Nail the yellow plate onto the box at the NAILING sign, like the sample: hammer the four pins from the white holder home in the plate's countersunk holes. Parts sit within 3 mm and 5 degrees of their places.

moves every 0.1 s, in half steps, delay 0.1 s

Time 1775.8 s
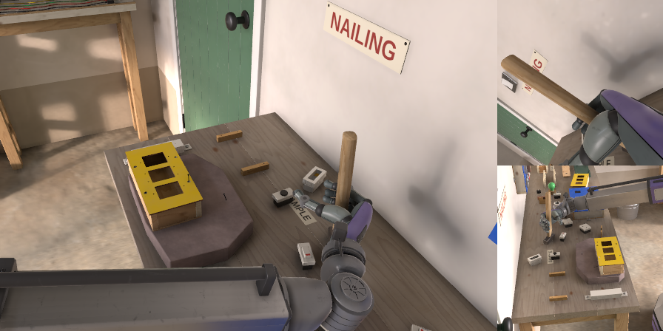C538 R539620384457500590590500543044t516488621i521547617m504547610r488546612l466556603e511618322

Ri500497498m502491491r502490492l501492496
Ri500498498m500492491r501491492l501492496
Ri500498498m500492490r501491491l501492496
Ri500498498m499493490r501492491l500492495
Ri500497497m500494490r501492490l500492495
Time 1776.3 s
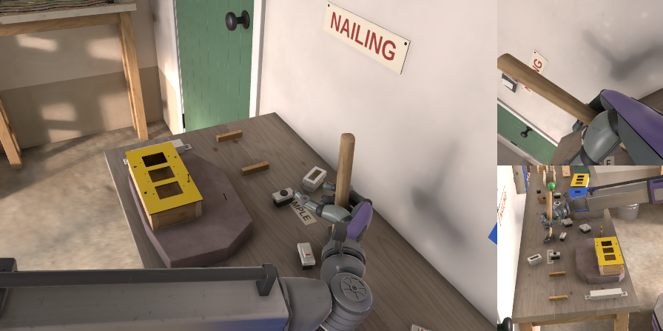C538 R539620384457500590590500543035t516488621i521543614m506533596r491531599l472549599e511618322

Rm500495490r501495492l500492495
Ri499498497m500497492r501497494l500493495
Ri499498497m500499494r501497494l500493494
Ri499497497m500500495r500498494l499493494
Ri499497496m500500495l499493494
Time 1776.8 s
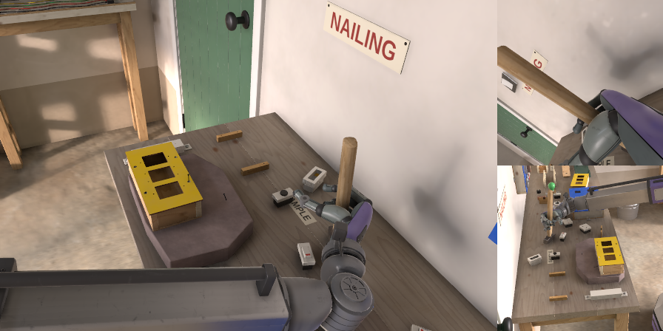C538 R539620384457500590590500543030t516488622i520539609m506527583r492523588l476545593e511618322

Ri500497496m500500495r500500497l498493494
Rm500501495r500501497l496493493
Ri500498497m500501496l496493493
Ri500498496m500501496r500501497l497494492
Rr500501497l497494492
